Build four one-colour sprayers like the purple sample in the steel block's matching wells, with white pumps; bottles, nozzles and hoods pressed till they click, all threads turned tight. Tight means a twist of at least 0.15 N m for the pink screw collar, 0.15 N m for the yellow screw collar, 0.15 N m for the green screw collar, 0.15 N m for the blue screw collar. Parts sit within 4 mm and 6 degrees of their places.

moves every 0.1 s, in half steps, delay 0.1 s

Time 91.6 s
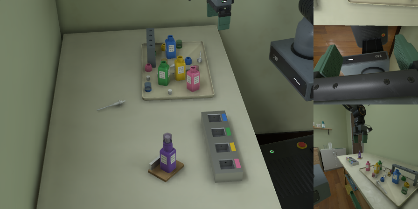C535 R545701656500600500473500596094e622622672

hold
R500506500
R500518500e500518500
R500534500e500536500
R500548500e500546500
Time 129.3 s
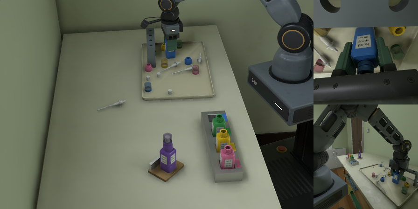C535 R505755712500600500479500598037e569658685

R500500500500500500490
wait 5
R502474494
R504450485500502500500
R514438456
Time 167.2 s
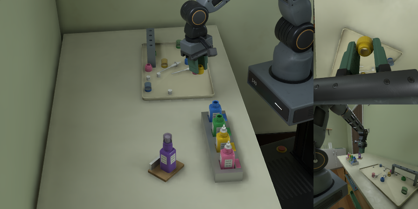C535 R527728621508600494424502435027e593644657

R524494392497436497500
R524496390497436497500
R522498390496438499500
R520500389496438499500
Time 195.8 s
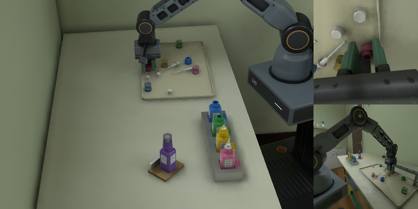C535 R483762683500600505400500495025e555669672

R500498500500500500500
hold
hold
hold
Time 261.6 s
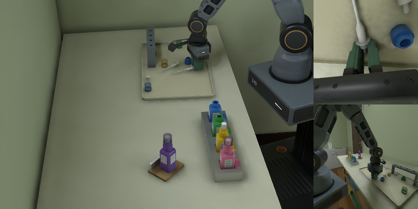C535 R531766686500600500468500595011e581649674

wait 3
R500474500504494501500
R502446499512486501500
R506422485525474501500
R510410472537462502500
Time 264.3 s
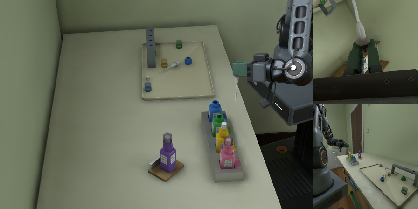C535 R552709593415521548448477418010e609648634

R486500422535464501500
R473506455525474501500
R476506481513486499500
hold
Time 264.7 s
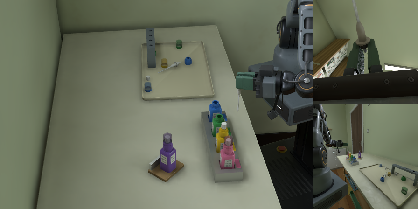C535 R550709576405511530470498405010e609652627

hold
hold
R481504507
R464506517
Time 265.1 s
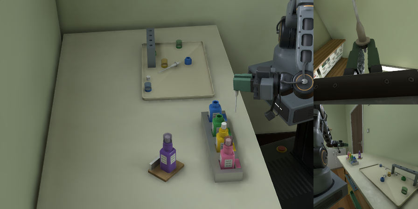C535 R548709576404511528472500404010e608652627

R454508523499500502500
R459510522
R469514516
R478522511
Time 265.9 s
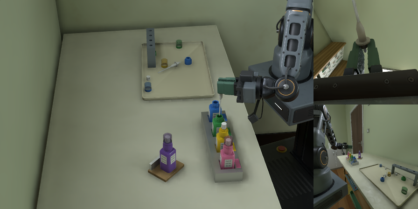C535 R538716581404510528472500404010e603653626

R500566500
R500554500
R500542500
R500536500
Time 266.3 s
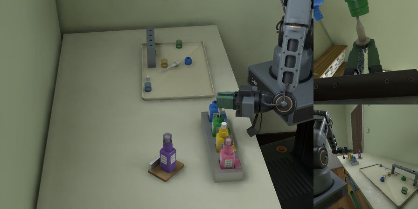C535 R538729581404510528472500404010e601659618

R500532500
R501532502502500499500
R501520504
hold
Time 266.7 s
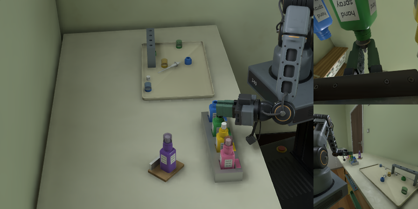C535 R538736580404509527473499404010e600663614

hold
R501504504501502498516
hold
hold
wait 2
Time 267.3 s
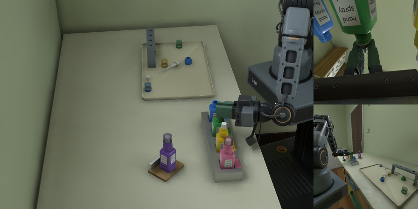C535 R538737580404509527473499404010e600663614

hold
hold
R500500500
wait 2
R500474500500500500512
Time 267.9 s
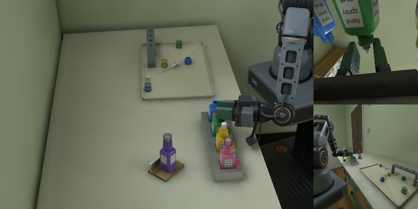C535 R538737581404510528472500404026e600663614

R499448504501498496500
R496436522503494480500
R492444543508490465500
R490472572514488458500
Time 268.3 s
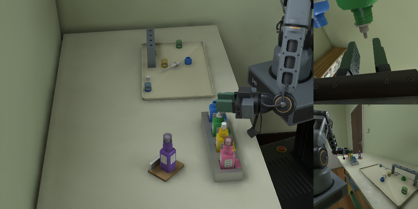C535 R537729583405515526474502403028e602657621

R488502594519490455500
R481526599517490453500
R470536593513490452500
R454542583508492455500
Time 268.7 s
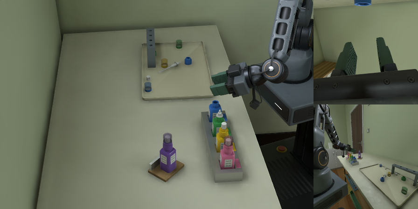C535 R535728600412543521486519403038e604645642

R439544577503496457500
R434540579499500465500
R437532584497502472500
R443524592495506480500
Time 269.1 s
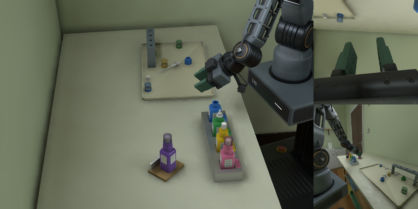C535 R524737617428567519497524403038e601643651

R449522596492508483500
R454520599492510485500
R459518603493510488500
R465514604492510492500
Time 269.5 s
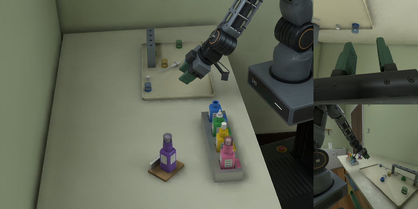C535 R513742637439577518495519402038e596643657

R471514606491512493500
R478514608491512495500
R482514609490510497500
R488512611490510499500
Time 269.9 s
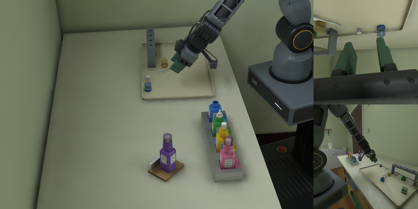C535 R507745660444581517489513402038e593644662

R492510610491508502500
R498508599493506502500
R503508588493504504500
R503510586492502506500
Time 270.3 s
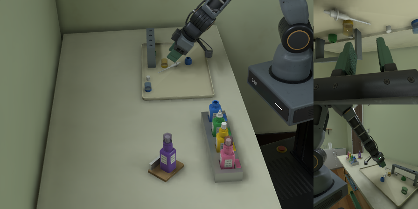C535 R506747682445582514483506402038e591644669

R505512595491500510500
R504514599491492516500
R497520595493482527500
R473524582497476534500
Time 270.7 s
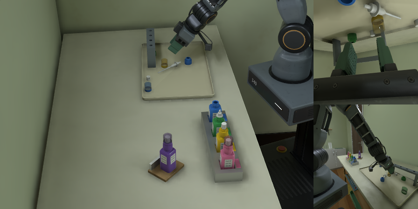C535 R507750701438578508485498401038e588646677

R440526560502472538500
R420524534505474533500
R427522509506478524500
R448516494505484518500
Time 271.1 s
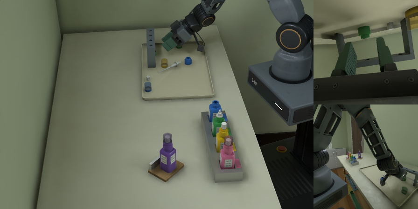C535 R497755715421561495504497400038e577655691

R474508491
hold
hold
hold
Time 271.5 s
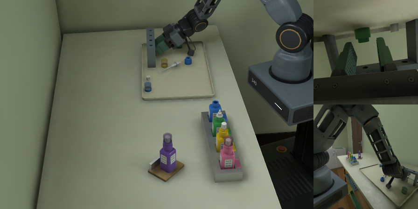C535 R490757714417554491511500401038e571660694

hold
R494504500
R489508503
R482512503
R479514500
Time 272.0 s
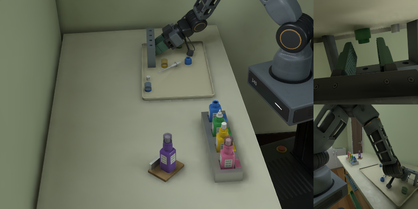C535 R489758715417554491511500401038e570660694

R478514498
R482512497
R490506499
hold
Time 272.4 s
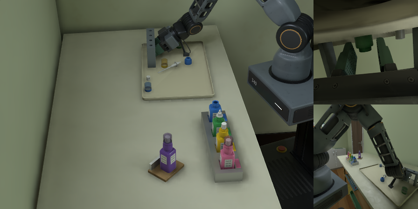C535 R485761715417554491511500401038e567664695

hold
R501500498499500502462
hold
R500500500
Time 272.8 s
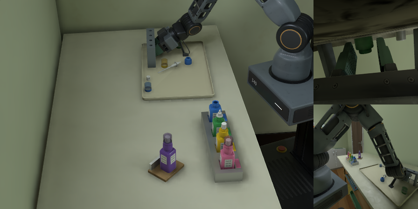C535 R484761714416554491511500401038e566664695

hold
hold
hold
hold
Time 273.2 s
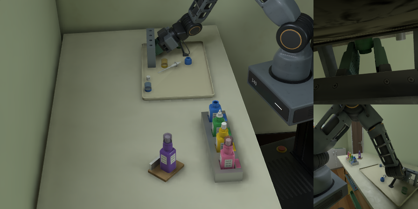C535 R484761714416554490511500401027e566664695

hold
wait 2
R519484505499506496500
R543466508496512491500
R568452494494518484500
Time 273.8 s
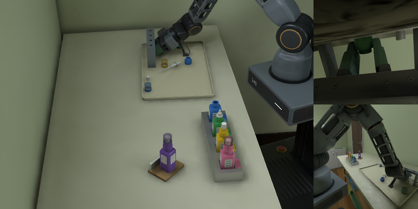C535 R486760715417555492510500400027e568663694

R578448474492524477500
R572450449492524475500
R559452431494522476500
R528456414498518479500
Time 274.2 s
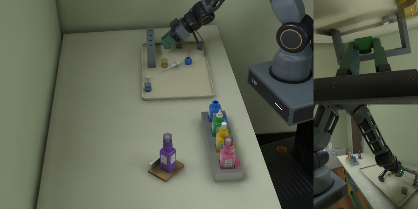C535 R500750710424565501494494400027e583650685

R502456403500514484500
R490464393501506488500
R491470390500502492500
R498476387500498494500
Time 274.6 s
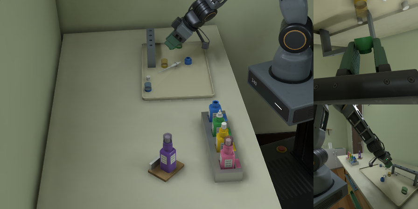C535 R503741690434574507483495402027e594644672

R505480385501494496500
R511484385501492496500
R517486386501492496500
R523488388501490498500
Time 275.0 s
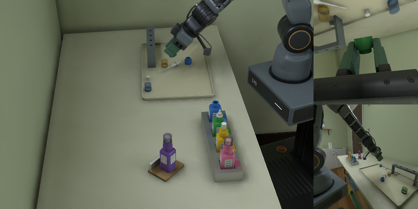C535 R503736667436577507486496401027e599642666

R529486388501490498500
R537488390502488499500
R542488393502488501500
R549486397502490501500
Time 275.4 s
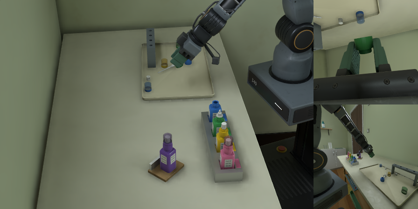C535 R509733643437578504492498400027e603641663

R555486399502492501500
R560486403501492502500
R567486409501492502500
R575484417501496504500
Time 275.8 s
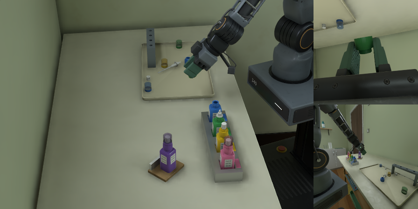C535 R520730622436576501498500400027e607641661

R580482422500500506500
R582480429502504509500
R577480430501510513500
R555484415500516516500
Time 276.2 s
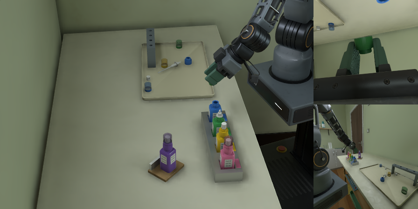C535 R536726605432573502498501400027e610641660

R530488398497520518500
R517502393496526522500
R516514405497528524500
R512530443503526519500
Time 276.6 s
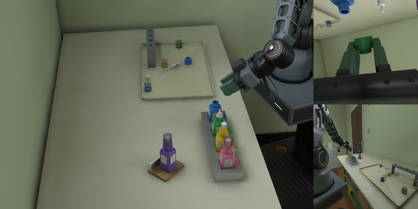C535 R544723586424564513483499401027e607644645

R507540483506520514500
R501530502506512508500
hold
hold
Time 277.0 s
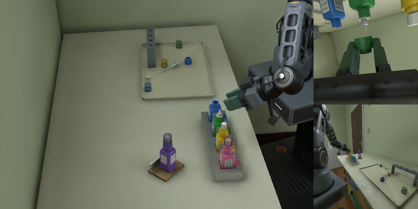C535 R545730578420554526469500405027e605651629

hold
R491502504
R480504505
R476504506
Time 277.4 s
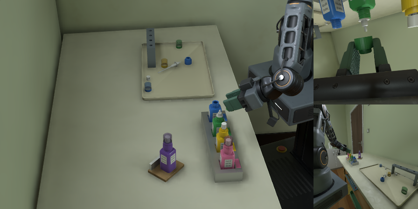C535 R545730579420554527468500405027e604651629

R478502506
R478504506
R478508504
R485518502
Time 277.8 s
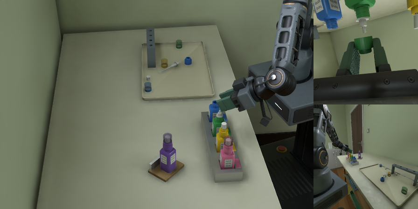C535 R540731580420554527468500405027e602651629

R491526502
R498528501
R500524500
R500518500
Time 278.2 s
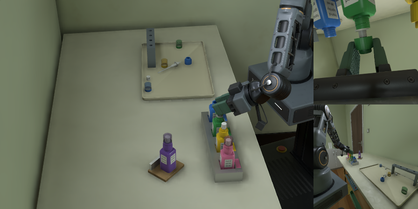C535 R537735580420554527468500405027e600653627

R500510500
R500508500
R500508500
hold
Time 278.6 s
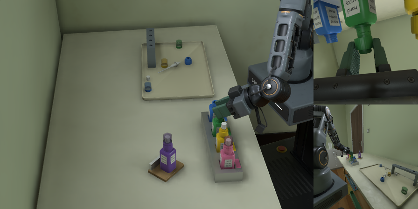C535 R537738580420554527468500405027e600654625

hold
R500506500
hold
R501504498
hold
R502504499
R504504501
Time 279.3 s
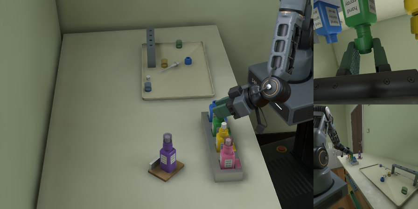C535 R538738580420554527468500405027e600654625

R503504503
R501504504
R499504504
R497504503
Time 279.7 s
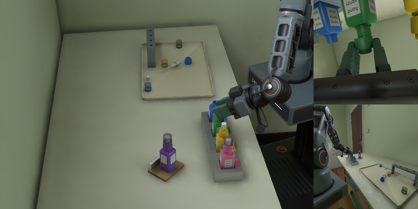C535 R538738580420554526469500405027e600654625

R495504503
R494504500
R496504499
R499504498
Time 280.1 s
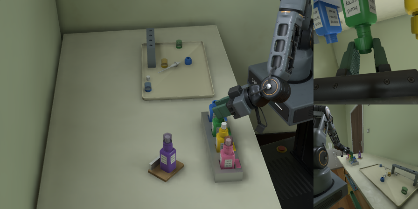C535 R537738580420554527468500405027e600654625

R501504496
R503504497
R502504501
hold
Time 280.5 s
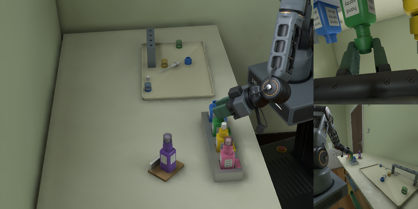C535 R538738580420554527468500405027e600654625

R499506504
hold
R499508502
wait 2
R499492502
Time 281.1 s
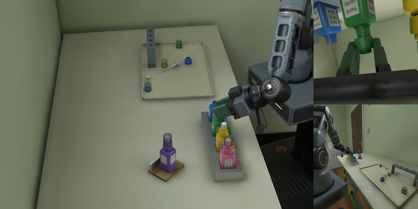C535 R538738580420553526468499405027e600654625

R499478502
R502466501
R507464498
R518474495
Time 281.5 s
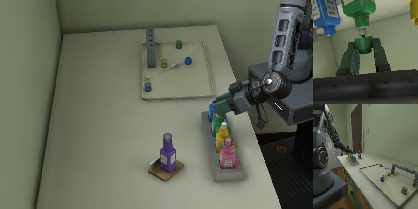C535 R538733580420554527468500405027e601653627

R529484492
R534492489
R530494490
R518496495
